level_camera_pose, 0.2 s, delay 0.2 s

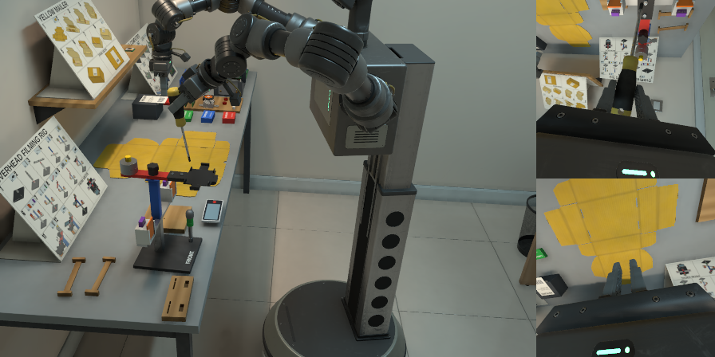R -340 704 1800, 0 100 0, 0 0 -100, 15. L -208 529 1265, -65 71 28, -39 1 -92, 33. Base. Camera 1002, 2 50 86, 100 -4 0
R415676700500600500500500400015 L448632566435571528461501408033 B500500500

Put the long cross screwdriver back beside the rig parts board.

L448637572449585490520501402000
